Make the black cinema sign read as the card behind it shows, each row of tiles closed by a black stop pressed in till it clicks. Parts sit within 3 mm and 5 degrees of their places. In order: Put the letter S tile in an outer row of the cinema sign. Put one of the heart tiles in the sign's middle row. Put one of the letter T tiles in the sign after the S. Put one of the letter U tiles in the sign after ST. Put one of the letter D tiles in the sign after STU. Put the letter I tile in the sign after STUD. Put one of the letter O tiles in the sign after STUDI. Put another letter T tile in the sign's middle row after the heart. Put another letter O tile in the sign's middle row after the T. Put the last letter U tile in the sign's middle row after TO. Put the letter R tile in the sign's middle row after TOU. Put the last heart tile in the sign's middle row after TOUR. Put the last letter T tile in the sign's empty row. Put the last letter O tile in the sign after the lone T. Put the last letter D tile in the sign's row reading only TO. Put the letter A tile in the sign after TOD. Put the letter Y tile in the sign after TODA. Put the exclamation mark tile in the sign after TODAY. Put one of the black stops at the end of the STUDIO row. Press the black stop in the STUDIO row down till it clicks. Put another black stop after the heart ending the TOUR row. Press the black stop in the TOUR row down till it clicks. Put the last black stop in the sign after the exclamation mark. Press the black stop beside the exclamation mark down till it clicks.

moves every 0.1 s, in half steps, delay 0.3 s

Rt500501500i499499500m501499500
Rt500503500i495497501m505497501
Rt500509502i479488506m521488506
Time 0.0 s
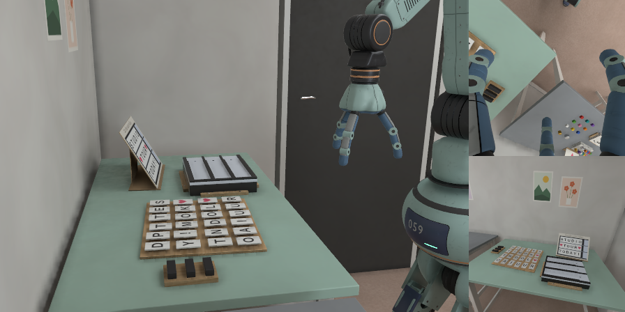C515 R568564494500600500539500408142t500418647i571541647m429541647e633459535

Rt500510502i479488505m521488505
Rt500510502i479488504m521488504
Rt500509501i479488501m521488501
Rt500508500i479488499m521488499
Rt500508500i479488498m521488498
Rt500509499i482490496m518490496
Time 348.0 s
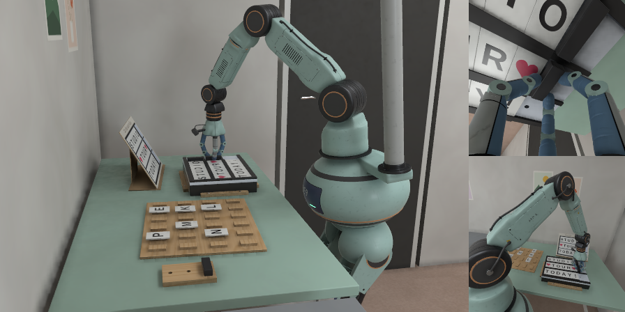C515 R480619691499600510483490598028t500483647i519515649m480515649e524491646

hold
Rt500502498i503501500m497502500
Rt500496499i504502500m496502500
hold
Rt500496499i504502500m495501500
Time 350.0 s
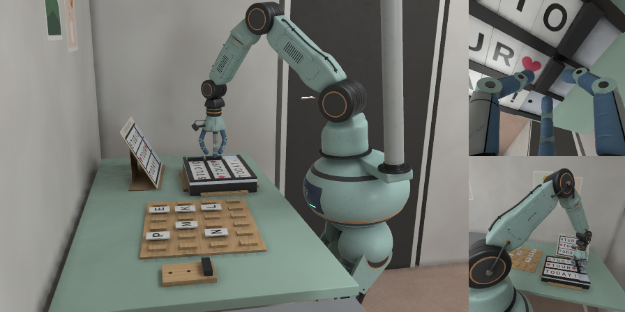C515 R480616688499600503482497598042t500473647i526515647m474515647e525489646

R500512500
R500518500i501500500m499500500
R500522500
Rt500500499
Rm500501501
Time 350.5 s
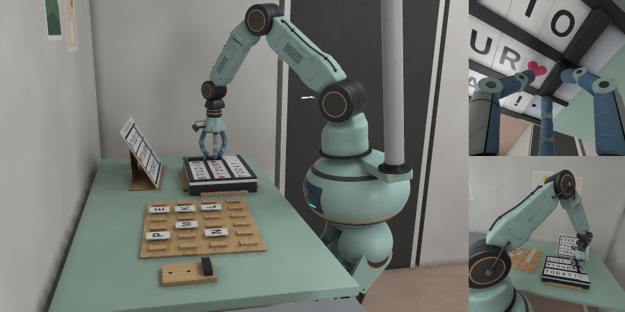C515 R480617688499600501482499598042t500473647i526515646m474515646e525490647

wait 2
R501498497
R502478492
R501462468
R502456441
R503472434500490500500
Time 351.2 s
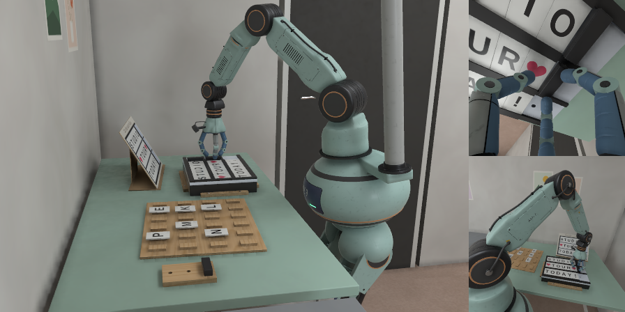C515 R480617688500600501482499598043t500473646i527515646m474515646e525489646

R500488460500488500500
hold
R500502500
hold
hold
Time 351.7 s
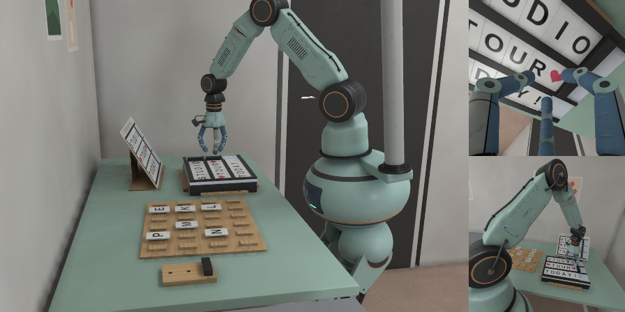C515 R481609676499600501477499597043t500473646i527515647m473515646e528482638

R500500512500506500500
R502500518499510498500
R503500493499496498500
R502498456500480500500
R501498421500474500500
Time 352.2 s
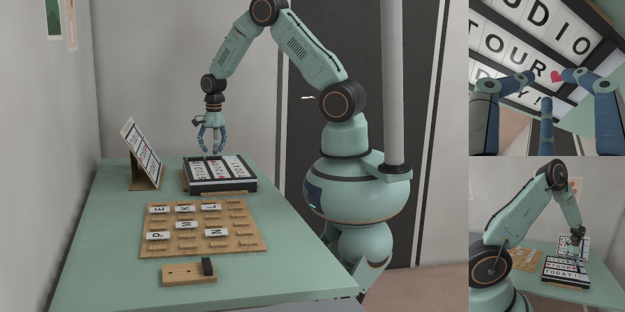C515 R481609677499600501479499598043t500473646i527515647m473515646e528483639

R502500401500474500500
R503500391500474500500
R503500391500474500500
R504500388499474498500
R504500388497474499500
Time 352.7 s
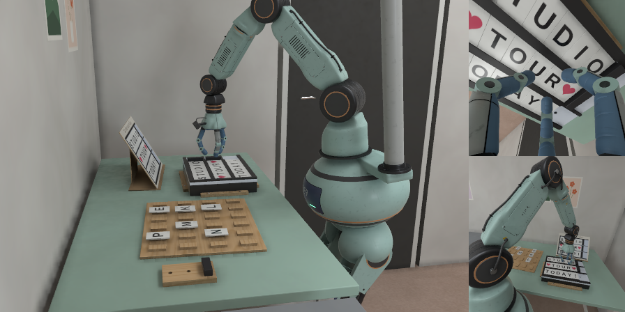C515 R481609663500600500464499593043t500473646i527515647m473515646e529479632

R503500386497474499500
R503500386499474498500
R502500389498476501500
R501500387498476501500
R503500386497474499500
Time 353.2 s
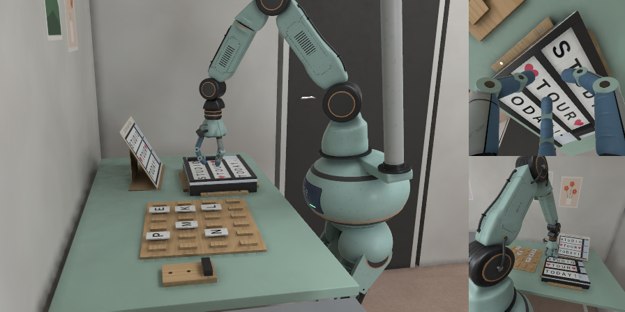C515 R482609633500600501442500582043t500473646i527515647m474515646e531475617

R501500387497474499500
R502500389497474499500
R503500386499474498500
R502500389500474500500
R502500389498476501500
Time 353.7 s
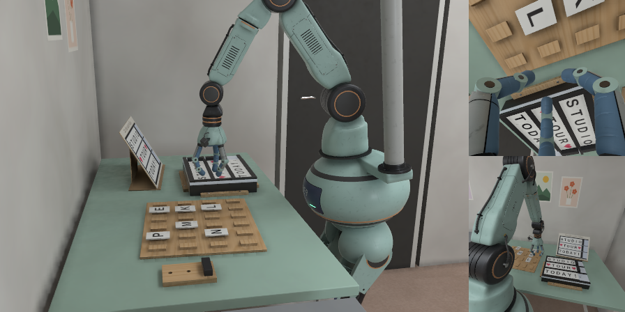C515 R483609599500600501423500564043t500473646i527515647m474515646e532474601

R501500387497476499500
R503500386497474499500
R501500387497474499500
R503500386497474499500
R503500386499474498500
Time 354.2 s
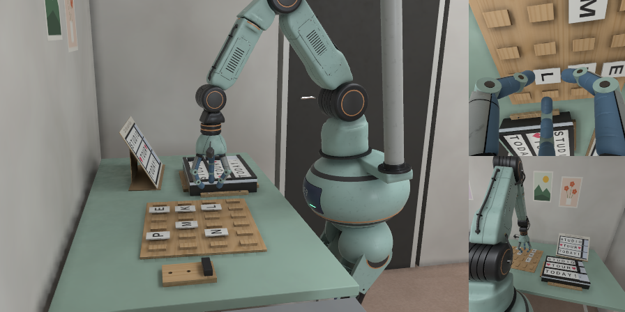C515 R483609569500600501410500543043t500473646i527515647m474515646e532476588

R502500389500474500500
R502500389498474501500
R501500387497476499500
R501500387497476499500
R502500389498474501500
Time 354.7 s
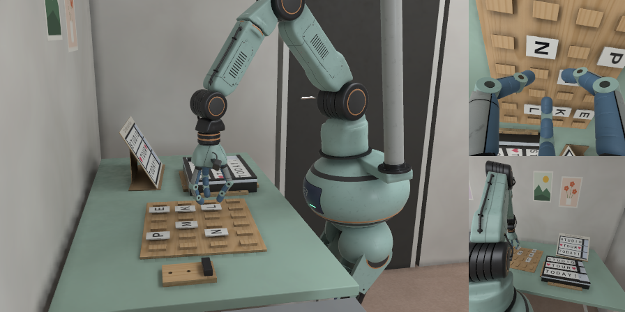C515 R484609541500600501403500523043t500473646i527515647m474515646e531481576

R502500396498472501500
R503500405499472498500
R503504420499474498500
R500510431498478501500
R501534435498486501500
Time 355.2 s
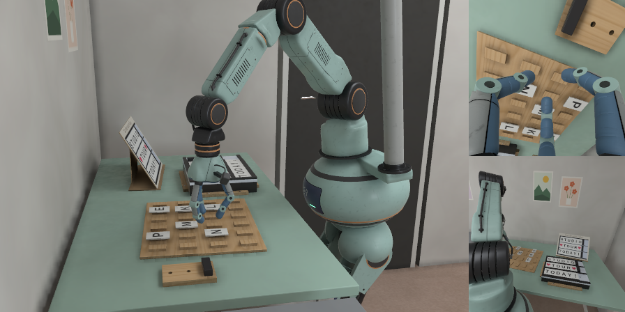C515 R485609509500600501400500496043t500473646i527515647m474515646e531493558

R500556438
R500560460
R500548486
R500526500
hold
